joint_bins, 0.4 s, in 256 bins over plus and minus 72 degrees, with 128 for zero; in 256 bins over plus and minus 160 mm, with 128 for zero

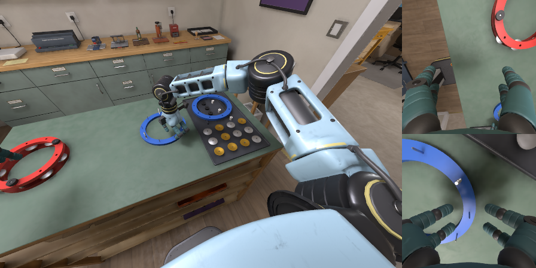R joints 104 23 -116 79 -72 73 29, 537 -108 37, -1 0 -100, -93 -37 1, 48, tips 19 -32 116, 19 32 116, -19 32 116, -19 -32 116. L joints 125 70 -107 104 -75 102 22, 437 343 198, 0 0 -100, 98 -21 0, 112, tips 19 66 131, 19 -66 131, -19 -66 131, -19 66 131. Torso joints 679. Base. Head -26 49. Camera 124 -33 496, 58 -29 -76, -44 -90 0

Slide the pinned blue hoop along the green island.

126 128 127 127 127 126 128 109 128 128 128 128 128 128 128 128 128 128 128 128 128 128 128 128 128 128 128 255 128 128 128 128 128 128 128 128 128 128 128 128 128 128 128 128 128 128
